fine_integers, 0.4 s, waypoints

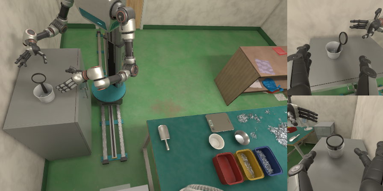R 608 -84 1087, 51 82 -25, 85 -53 2, 103, tips 0 -61 145, 23 102 129, 0 60 147, -23 102 129. L 595 203 1131, 51 -75 -43, -82 -57 0, 126, tips 0 76 145, 23 -73 147, 0 -74 147, -23 -74 147. Base. Camera 914 903 2013, -52 -23 -82, -58 81 14
60840,-8359,108681,-18322,-10418,-14397,10327,0,-6146,14484,2303,10222,12923,0,5950,14681,-2303,10239,12944,59468,20324,113094,20358,-10689,12893,12610,0,7610,14491,2303,-7347,14650,0,-7370,14671,-2303,-7413,14658,0,0,0

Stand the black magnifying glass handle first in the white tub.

done
